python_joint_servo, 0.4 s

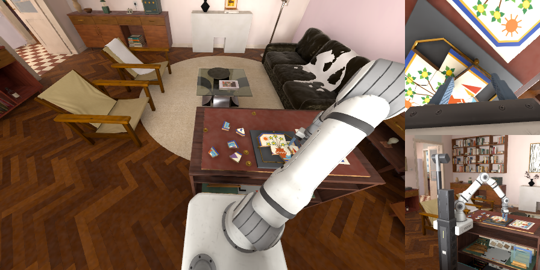R joints 43 37 105 0 38 2, 445 -363 882, 0 0 -100, -71 -70 0, 72. Torso joints 505. Base. Head 3 52. Camera -1 154 1530, 62 3 -78, 5 -100 0
arm.servo_j([0.758, 0.644, 1.829, 0.003, 0.669, 0.031])
arm.gripper.move(0.072)
torso.move(0.505)
base.move(0.000, 0.000, 0.000)
head.move(0.052, 0.900)

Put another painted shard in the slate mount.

arm.servo_j([0.754, 0.658, 1.831, 0.003, 0.654, 0.035])
arm.gripper.move(0.068)
